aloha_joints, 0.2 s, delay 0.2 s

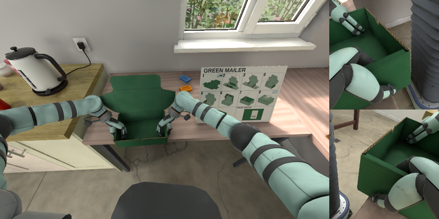R joints 59 15 -56 58 129 -98 -20, 399 26 840, -46 -10 -88, -20 98 -1, 9, tips 14 29 103, 18 51 104, 3 51 103. L joints 55 67 -78 88 151 -76 -37, 359 253 848, -51 -3 -86, -15 99 6, 4, tips 11 -28 104, 16 -44 104, 4 -44 105. Torso joints 284. Base. Head 4 46. Camera 111 7 1407, 63 5 -78, 7 -100 -1
[0.966, 1.165, -1.358, 1.539, 2.628, -1.319, -0.653, 0.04, 0.011, -0.028, 0.104, 0.016, -0.044, 0.104, 0.004, -0.044, 0.105, 1.033, 0.254, -0.977, 1.007, 2.243, -1.718, -0.356, 0.11, 0.014, 0.029, 0.103, 0.018, 0.051, 0.104, 0.003, 0.051, 0.103, 0.284, 0.000, 0.000, 0.000, 0.073, 0.807]

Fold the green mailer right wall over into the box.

[0.969, 1.162, -1.358, 1.534, 2.633, -1.324, -0.652, 0.00, 0.015, -0.055, 0.091, 0.017, -0.028, 0.096, 0.004, -0.034, 0.099, 1.045, 0.229, -0.981, 0.935, 2.294, -1.761, -0.348, 0.00, 0.015, 0.033, 0.102, 0.018, 0.050, 0.104, 0.003, 0.050, 0.103, 0.283, 0.000, 0.000, 0.000, 0.073, 0.807]
